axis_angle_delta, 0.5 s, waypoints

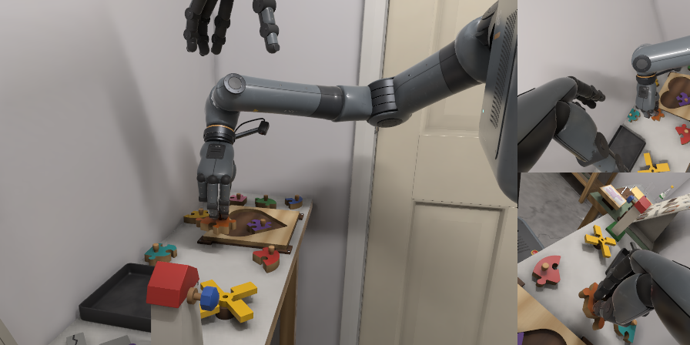R 554 -123 93, 4 -3 -100, -34 94 -4, 2, tips 17 36 123, 24 53 124, 6 56 125, -14 43 56. L 450 -2 403, 0 0 -100, -96 26 0, 96, tips 17 13 122, 29 -106 123, 6 -107 125, -18 -107 121. Base. Camera 181 509 376, 41 -87 -27, -91 -42 1

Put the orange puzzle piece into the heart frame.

right position: 0.4 -4.0 -0.1; rotation: 0.05 -0.12 -0.99 48.0; gripper: 0.0; thumb: 0.1 0.9 -0.3; index: 0.0 -0.4 -0.2; middle: 0.0 -0.6 -0.2; ring: 0.0 0.0 0.0
left position: 0.0 0.1 0.0
base: 0.0 0.0 0.0
